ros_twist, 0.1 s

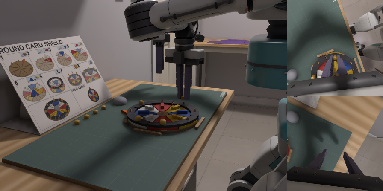R 540 -291 104, -1 0 -100, 27 -96 0, 71. L 346 -35 70, -1 -1 -100, -97 25 1, 16. Base. Camera 66 874 359, 42 -86 -29, -90 -43 -2

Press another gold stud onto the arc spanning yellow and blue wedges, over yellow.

right_twist: {linear: {x: 0.000, y: 0.000, z: 0.000}, angular: {x: 0.00, y: 0.00, z: 0.00}}
right_gripper: {position: 0.071}
left_twist: {linear: {x: 0.009, y: 0.005, z: -0.010}, angular: {x: 0.00, y: 0.00, z: 0.00}}
left_gripper: {position: 0.000}
cmd_vel: {linear: {x: 0.000, y: 0.000}, angular: {z: 0.00}}
